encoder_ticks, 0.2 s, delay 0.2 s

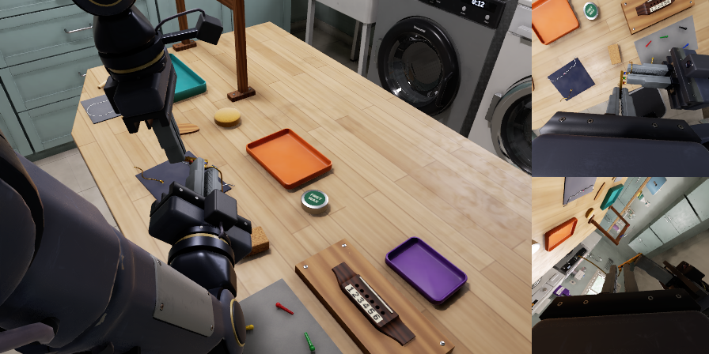R joints -13 48 -14 111 121 70 -124, 543 18 217, 53 85 0, -63 39 67, 12. L joints -44 38 -32 84 3 59 163, 524 56 239, 15 -9 -98, -53 -85 0, 4. Torso joints 519. Camera 357 -374 584, 44 61 -66, 80 -60 -1
1899,2596,1884,3312,3422,2846,642,12,1548,2475,1681,2999,2079,2724,3905,4,519

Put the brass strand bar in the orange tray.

1899,2596,1884,3312,3421,2845,643,0,1548,2475,1681,2999,2079,2724,3905,0,519
